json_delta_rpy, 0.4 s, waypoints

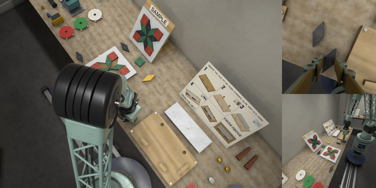R 291 -348 53, 0 0 -100, -97 -25 0, 37. Base. Camera 23 -239 1272, 27 -19 -94, -61 -79 -1

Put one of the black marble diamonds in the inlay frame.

{"arm": {"position": {"x": 69.2, "y": -26.3, "z": 33.0}, "rotation": {"roll": -0.3, "pitch": 0.1, "yaw": 6.2}, "grip": 0.16}, "base": {"forward": 0.5, "left": -0.1, "turn_left": 0.0}}
